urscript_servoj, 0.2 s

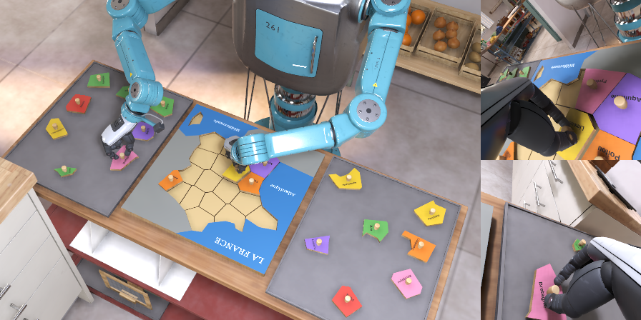R joints 71 43 -77 91 32 -83 92, 588 -295 36, 0 0 -100, 77 -64 0, 7, tips 15 31 124, 16 63 125, 6 44 74. L joints 76 15 -77 68 101 -78 -79, 485 16 49, 4 1 -100, 58 81 3, 2, tips 16 -33 124, 16 -57 126, 7 -45 63. Torso joints 264. Base. Camera 1258 395 1281, -52 -25 -81, -45 90 1
servoj([1.2331, 0.7468, -1.3449, 1.5938, 0.5599, -1.4517, 1.6021]) # right
rq_move(236) # right
set_thumb([0.015, 0.031, 0.124]) # right
set_index([0.016, 0.063, 0.125]) # right
set_middle([0.006, 0.044, 0.074]) # right
servoj([1.3281, 0.2573, -1.3447, 1.1879, 1.7578, -1.3563, -1.3834]) # left
rq_move(249) # left
set_thumb([0.016, -0.033, 0.124]) # left
set_index([0.016, -0.057, 0.126]) # left
set_middle([0.007, -0.045, 0.063]) # left
set_torso([0.264])
set_base([0.000, 0.000, 0.0000])

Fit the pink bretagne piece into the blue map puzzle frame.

servoj([1.2285, 0.7451, -1.3460, 1.5903, 0.5552, -1.4464, 1.6047]) # right
rq_move(251) # right
set_thumb([0.015, 0.035, 0.124]) # right
set_index([0.016, 0.058, 0.125]) # right
set_middle([0.006, 0.044, 0.073]) # right
servoj([1.3204, 0.2532, -1.3462, 1.1765, 1.7543, -1.3539, -1.3961]) # left
rq_move(255) # left
set_thumb([0.017, -0.041, 0.122]) # left
set_index([0.017, -0.048, 0.123]) # left
